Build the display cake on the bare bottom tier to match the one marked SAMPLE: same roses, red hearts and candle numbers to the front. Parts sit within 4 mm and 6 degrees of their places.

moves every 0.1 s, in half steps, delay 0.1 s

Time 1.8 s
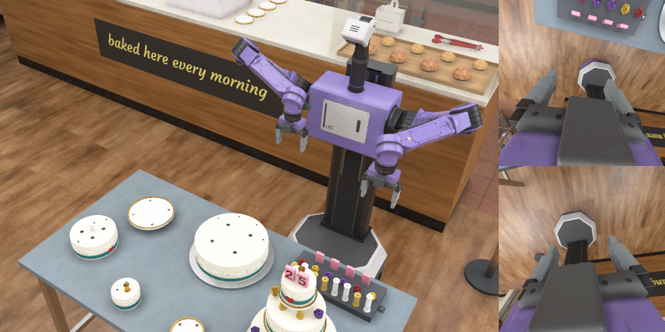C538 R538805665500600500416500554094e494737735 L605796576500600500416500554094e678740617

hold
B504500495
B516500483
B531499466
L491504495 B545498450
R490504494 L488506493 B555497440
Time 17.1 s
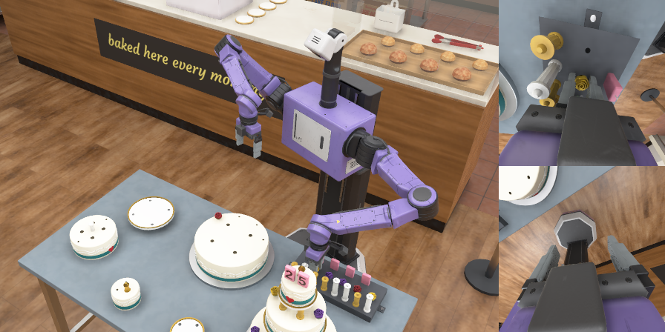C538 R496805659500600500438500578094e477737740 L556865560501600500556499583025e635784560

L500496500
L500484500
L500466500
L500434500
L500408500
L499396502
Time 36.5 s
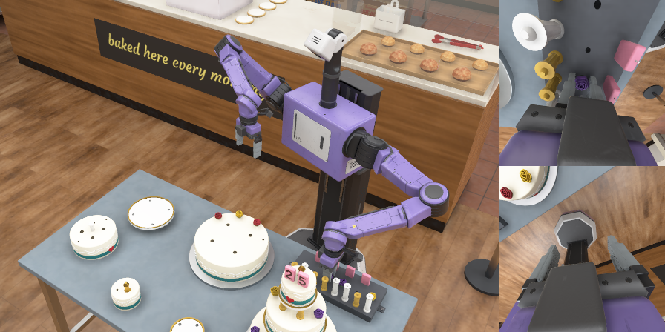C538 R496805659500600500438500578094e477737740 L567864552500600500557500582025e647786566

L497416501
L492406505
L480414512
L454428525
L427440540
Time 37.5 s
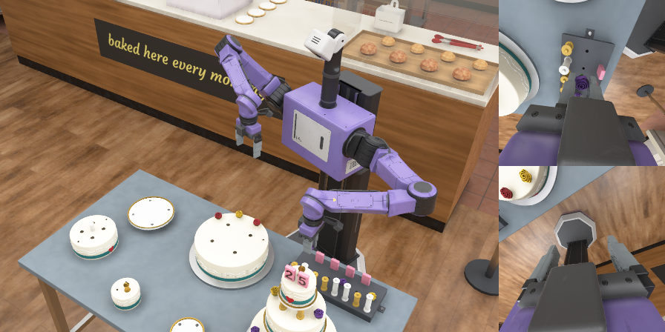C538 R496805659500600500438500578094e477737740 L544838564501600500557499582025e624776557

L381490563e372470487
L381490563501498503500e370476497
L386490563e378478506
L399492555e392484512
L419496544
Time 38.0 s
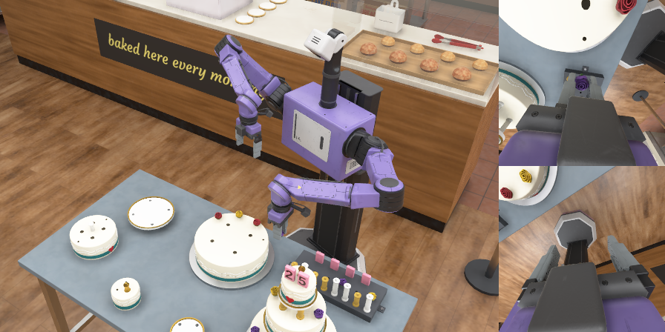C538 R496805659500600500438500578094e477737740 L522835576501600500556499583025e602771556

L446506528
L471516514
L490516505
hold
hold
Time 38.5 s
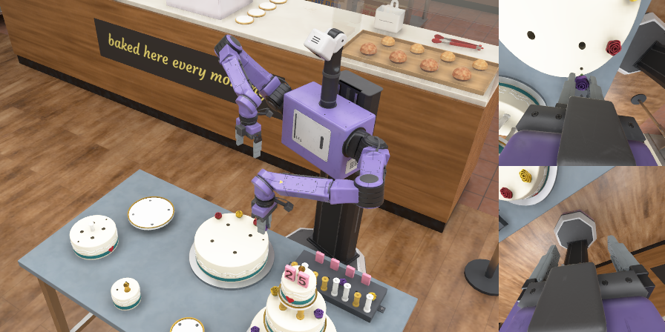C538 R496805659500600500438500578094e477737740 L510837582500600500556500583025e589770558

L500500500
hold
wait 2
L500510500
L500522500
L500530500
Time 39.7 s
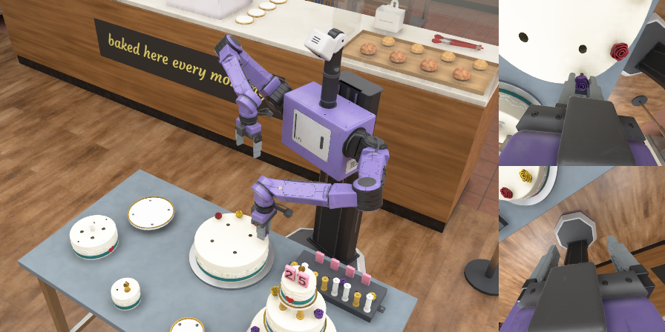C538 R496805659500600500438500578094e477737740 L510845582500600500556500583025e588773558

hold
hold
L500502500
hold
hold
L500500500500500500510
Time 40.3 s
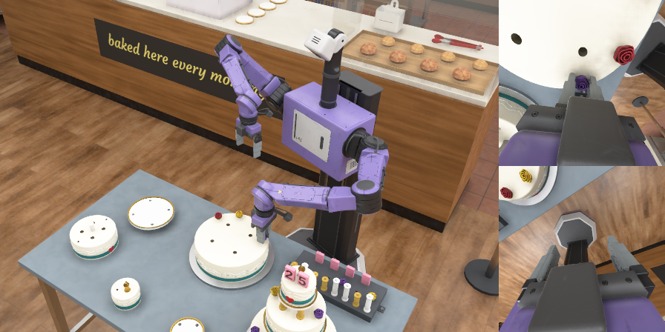C538 R496805659500600500438500578094e477737740 L510848582500600500556500583025e588775557

hold
hold
hold
L502492501
L502478501
L503458499
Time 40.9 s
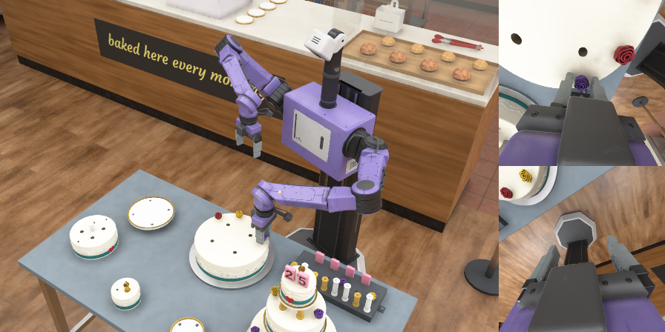C538 R496805659500600500438500578094e477737740 L510848582500600500556500583035e588774557

L504442495
L517444485
L536462467e549492491
L561486447e574510486
L584502427e596520486
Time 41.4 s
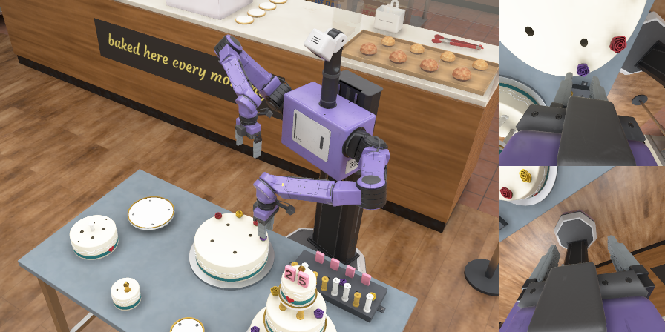C538 R496805660500600500438500578094e477737740 L514838579500600500556500583035e596771556

L597510415e609522491
L603512411e615526497
L600514412
L597514415
L584512427
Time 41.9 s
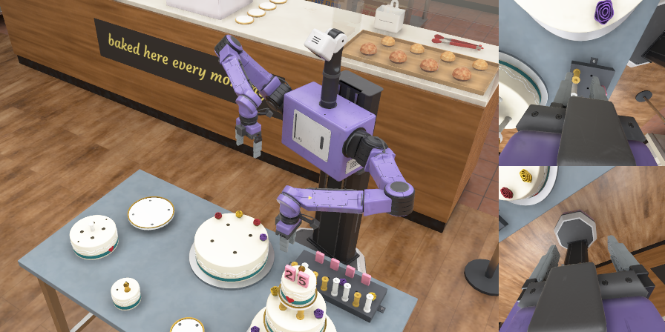C538 R497805659500600500438500578094e477737740 L534840561500600501556500583035e620776556

L564508445
L539504466
L519502484
hold
hold
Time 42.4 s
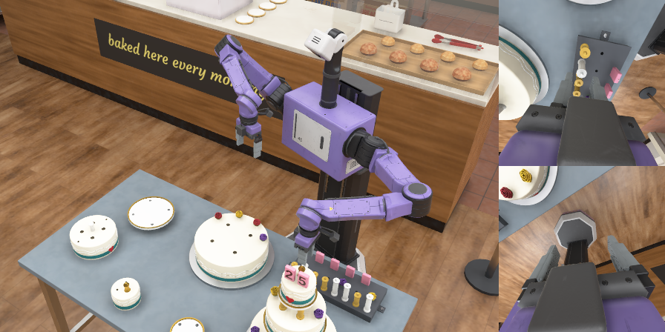C538 R497805659500600500438500578094e477737740 L545841552500600500556500583035e628778558

hold
L500512500
L500526500
L500546500
L498556499
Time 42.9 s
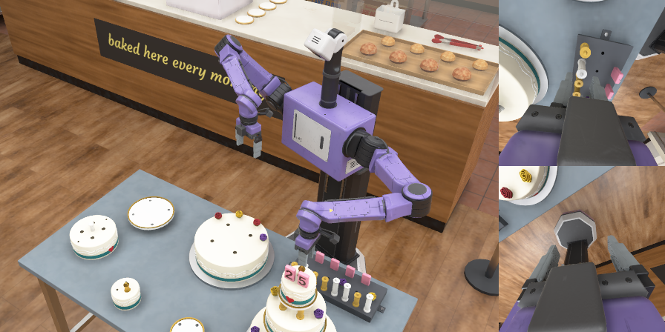C538 R496805659500600500438500578094e477737740 L545845552500600500556499583035e628779558

L500556500
L500544500
L500526500
hold
hold
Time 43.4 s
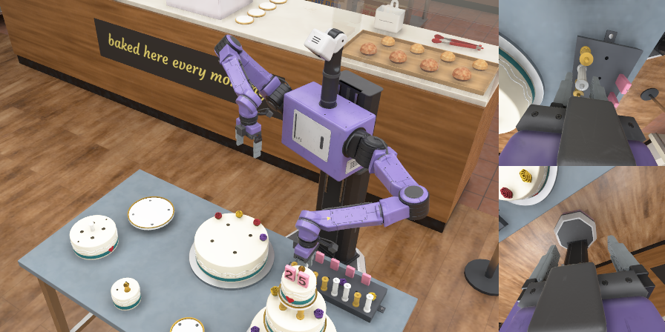C538 R496805659500600500438500578094e477737740 L545853552500600500556499583035e627781557

L500500500497502501464
hold
L500500500500500500500
hold
L500496500
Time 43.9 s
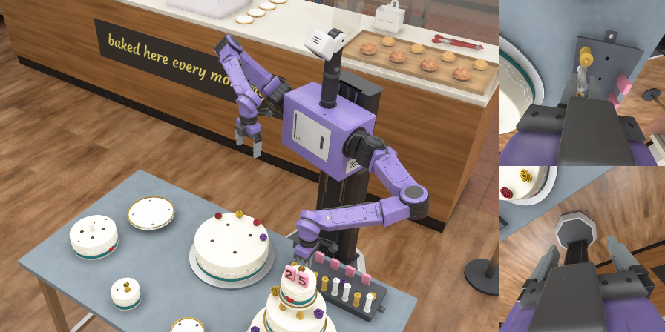C538 R496805659500600500438500578094e477737740 L545854552500600500556500583021e627781557

L500484500
L500466500
L499434502
L501406503e511486504
L499392502
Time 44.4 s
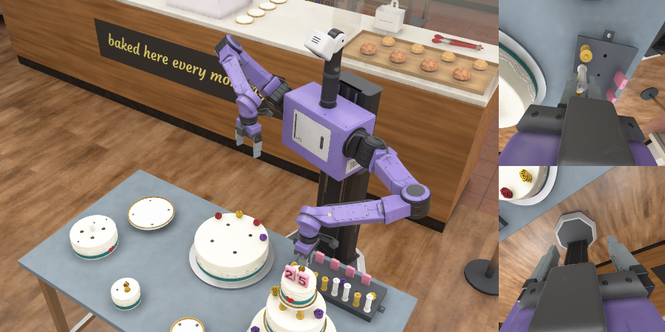C538 R496805659500600500438500578094e477737740 L545844552500600500556500583021e628779558

L494396504
L472418511
L448442518
L416466530
L393478538e395470487
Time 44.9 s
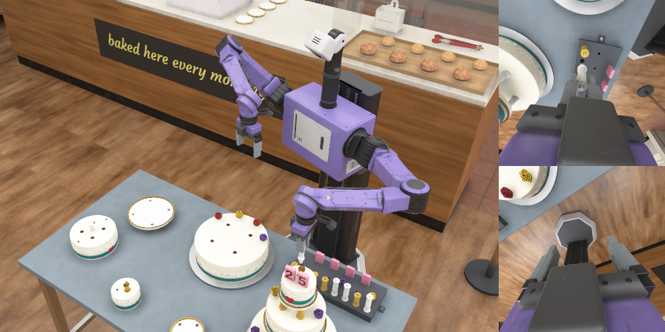C538 R497805659500600500438500578094e477737740 L538828554501600500556500583021e621773557

L378484545e376474493
L372486549e373476502
L369488550e371478512
L367490549e369484522
L368492548e372490532
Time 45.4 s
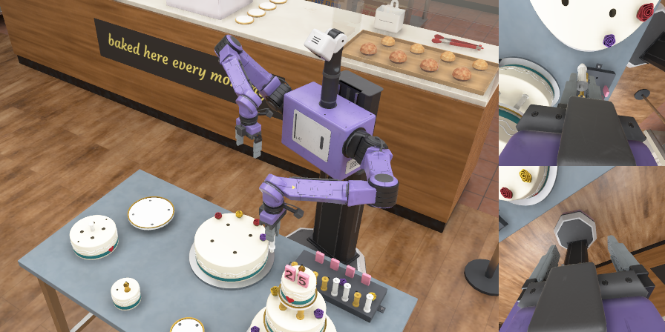C538 R496805659500600500438500578094e477737740 L514825563501600500556499583021e599768557

L367494549e372494543
L368496548e375500552
L368494548e377504564
L368494548e376512576
L372494547
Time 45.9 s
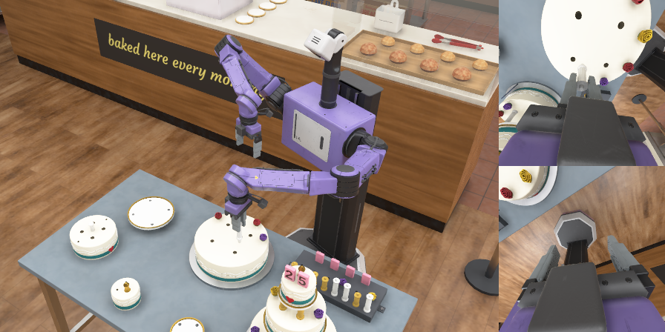C538 R496805659500600500438500578094e477737740 L482823574501600500556499583021e566767570

L387496542
L405500534
L437508523
L465516512
L487516501
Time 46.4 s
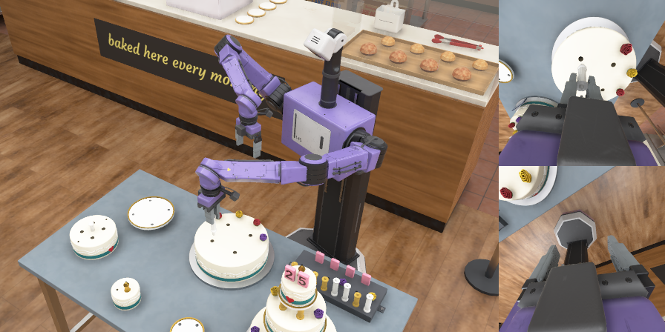C538 R496805660500600500438500578094e477737740 L464823581501600500556499583021e549770586

hold
hold
hold
hold
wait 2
L501510498
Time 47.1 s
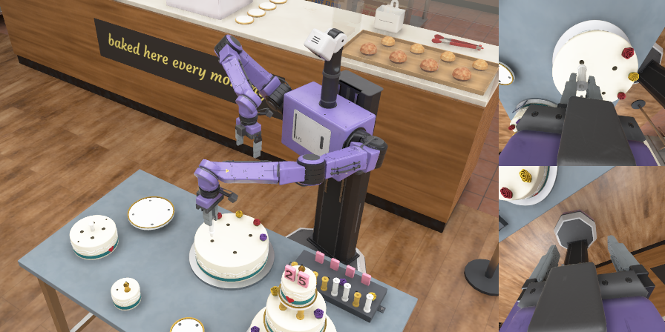C538 R496805659500600500438500578094e477737740 L463825581500600500556500583021e547772587

L501522498
L501532498
L500532500
L500532500
L500534500
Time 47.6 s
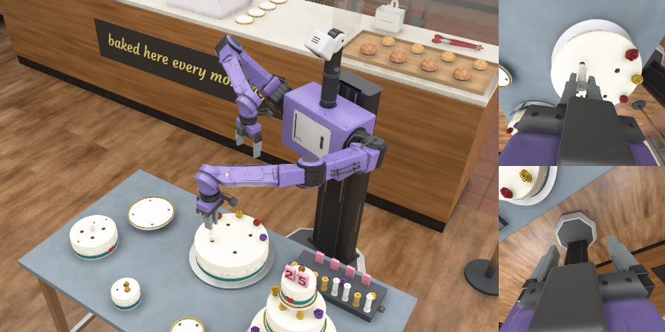C538 R496805659500600500438500578094e477737740 L463831581500600500556500583021e547774587

L500534500
L500530500
L502520501
hold
hold
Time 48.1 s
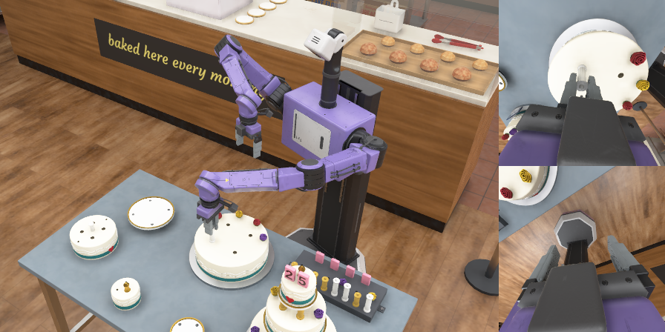C538 R496805659500600500438500578094e477737740 L464836581500600500556500583021e547776586

hold
hold
L499500502500500500510
hold
hold
L500500500
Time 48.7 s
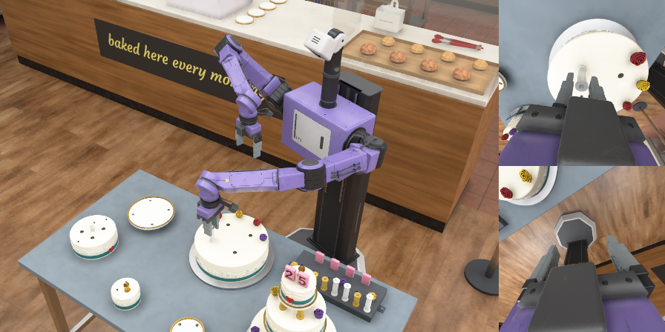C538 R496805659500600500438500578094e477737740 L464836581500600500556500583031e547776586

L500492500e498506499
L500478500
L503456499
L505436498
L517438494500500500503
L538458485
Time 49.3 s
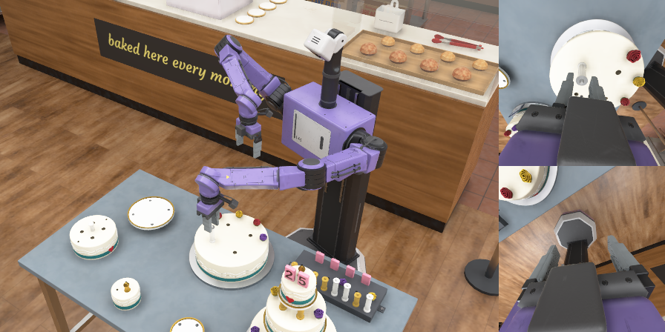C538 R496805659500600500438500578094e477737740 L464830581500600500556500583031e548774586

L565484470
L594504457e590484411
L614514450e610492405
L626520446e623498410
L628520447e621500425
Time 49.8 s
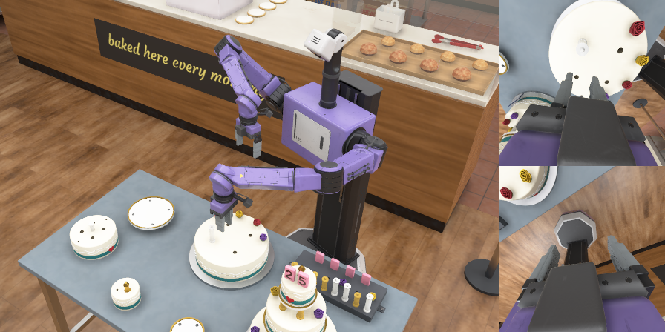C538 R496805659500600500438500578094e477737740 L478826574499600499556501583034e562769572

L629520445e621504437
L627522444e623510449
L629522445e621514459
L629522445e626516469
L629520445e622522479
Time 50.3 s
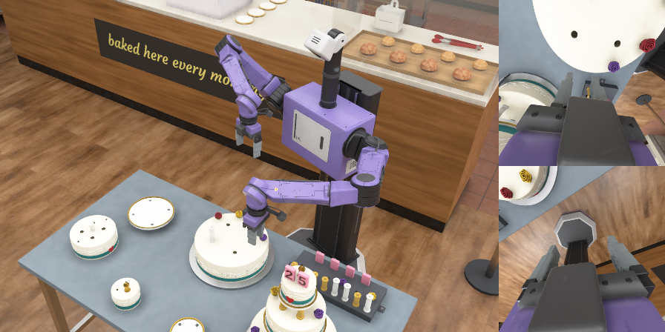C538 R496805659500600500438500578094e477737740 L505831563499600500556501583034e589770558

L629522445
L629522445
L627522444
L627522444
L627522444
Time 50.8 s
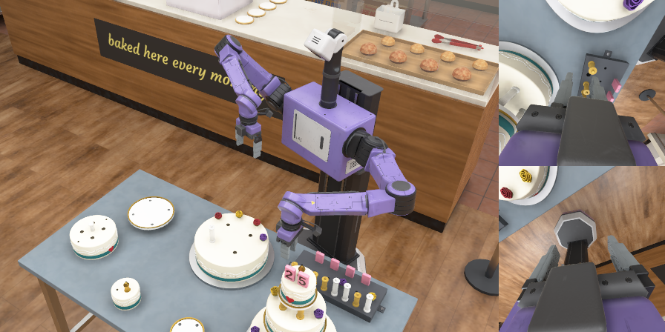C538 R496805659500600500438500578094e477737740 L535835550499600500556501583034e622776556

L629522445
L626520446
L621520448
L603518454
L578514466
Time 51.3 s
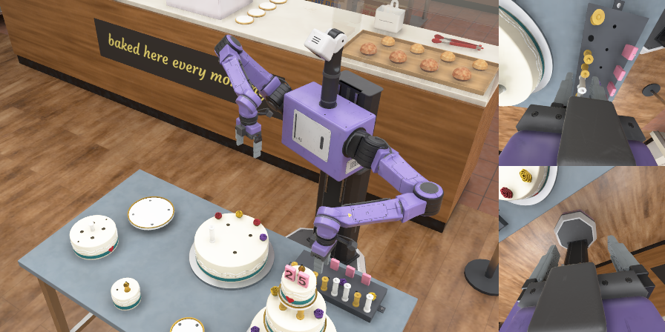C538 R497805659500600500438500578094e477737740 L559839540499600500556500583034e640781563

L549508478
hold
hold
L503500499
hold
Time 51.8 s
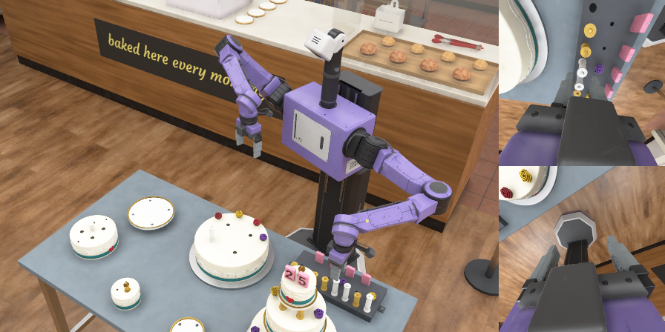C538 R496805659500600500438500578094e477737740 L570841535500600500556500583034e647784567

hold
L500512500
L500526500
L500548500
L500558500
L500556500
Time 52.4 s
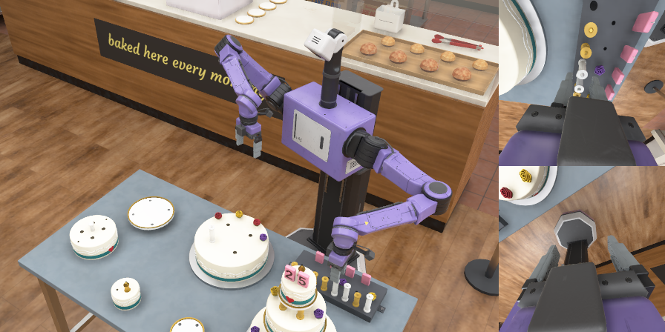C538 R496805659500600500438500578094e477737740 L570846535500600500556500583034e647785567

L501544503
L499526502
hold
hold
L500500500498500499465
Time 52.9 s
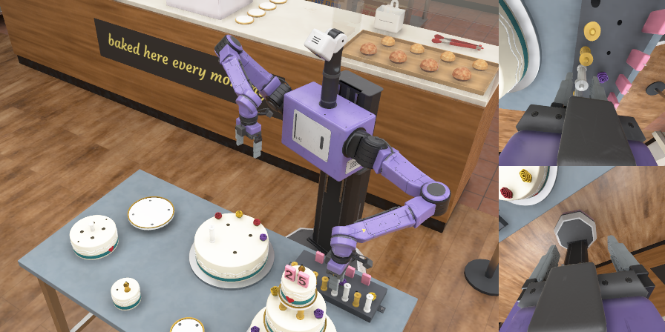C538 R496805659500600500438500578094e477737740 L570854535500600500556500583034e647785566

hold
hold
hold
L500498500
L500486500
L500468500
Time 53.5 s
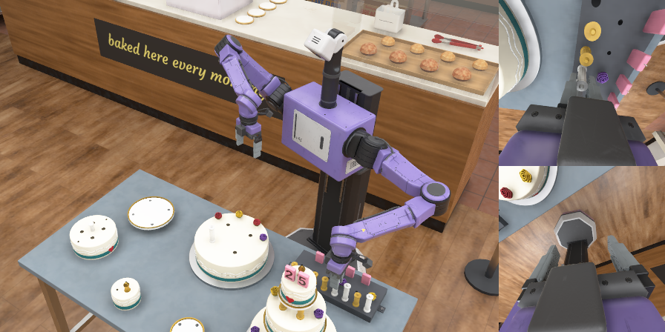C538 R496805659500600500438500578094e477737740 L570854535500600499556500583021e647785566

L500436500
L500408500
L500390500
L499386502
L490404509
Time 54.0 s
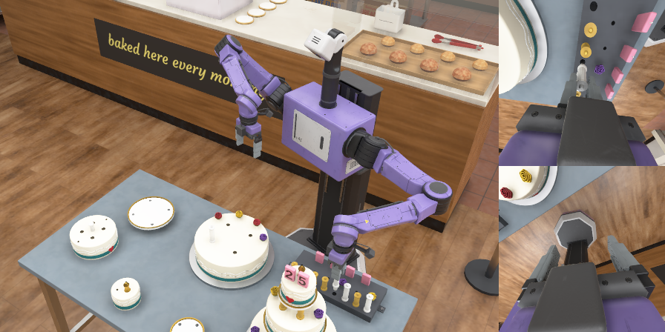C538 R496805659500600500438500578094e477737740 L570837535500600499556501583021e648784567

L476428518
L449456538
L423474554
L405482568e434472466
L396486575
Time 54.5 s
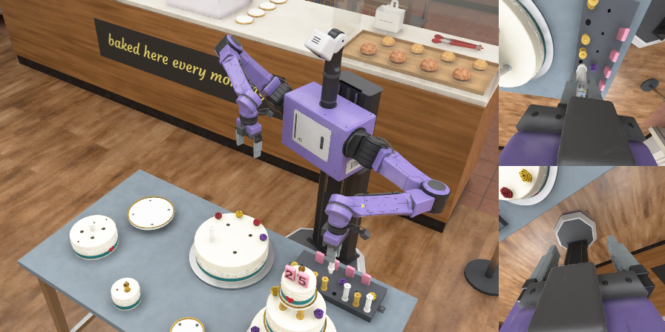C538 R497805659500600500438500578094e477737740 L561825542501600499556500583021e639779562

L392486580
L392486580501500503500
L392486580
L392486580e392468484
L392486578
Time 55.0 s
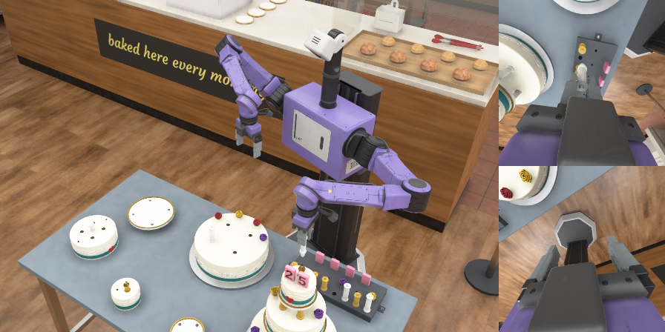C538 R496805659500600500438500578094e477737740 L540822557501600499556500583021e623773557

L392486580
L391486578
L390488580e383474515
L391492578e382482523
L390498580e383488530
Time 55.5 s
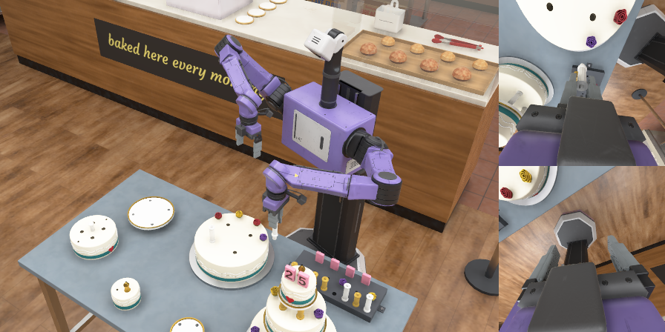C538 R496805659500600500438500578094e477737740 L517819573501600499556500583021e599765557

L391504578e384490539
L391510578e385496548
L392514578e387504555
L395516577e393508561
L405514568e408508561
